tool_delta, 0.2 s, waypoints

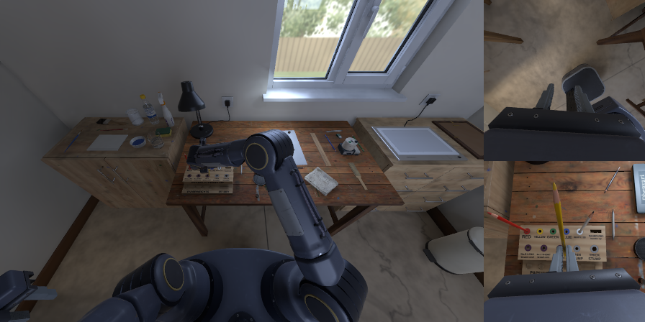R -171 639 499, -4 88 48, 100 -1 10, 6. L -471 497 -16, 0 100 0, 65 0 76, 40. Base. Head 0 50. Camera 780, 0 77 64, 100 0 0

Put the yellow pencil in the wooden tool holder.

R537424531495515509494 L499500500 B500500500
